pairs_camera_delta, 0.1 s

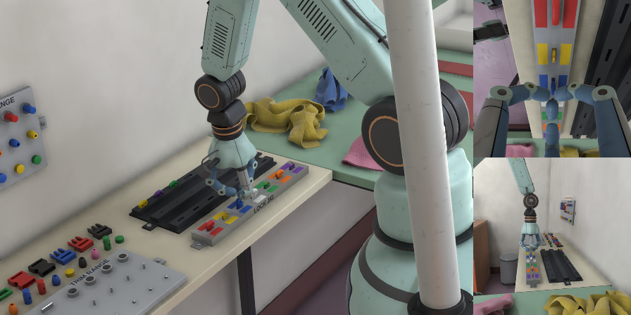R 6 76 1604, 14 83 54, -41 -45 79, 9, tips 0 -12 132, 11 6 133, -11 7 133. Base. Camera 855, -7 -88 -46

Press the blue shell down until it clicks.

position x=+0 y=+1 z=+0 rotation rx=+6.3 ry=+1.8 rz=-4.3 grip=-9 thumb thumb_x=+0 thumb_y=+4 thumb_z=+0 index index_x=-5 index_y=-3 index_z=+0 middle middle_x=+4 middle_y=-3 middle_z=+0
